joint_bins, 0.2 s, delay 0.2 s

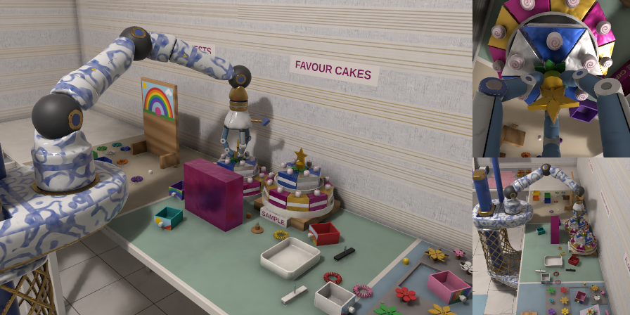R joints -25 61 -58 80 53 68 138, 605 -69 909, -1 0 -100, -100 -6 1, 21, tips 0 -18 145, 17 11 146, -14 9 146. Torso joints 557. Base. Camera -322 -969 1391, 67 65 -36, 70 -71 2

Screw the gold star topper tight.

129 126 130 128 126 127 117 39 128 124 130 135 132 131 120 131 131 128 128 128 128
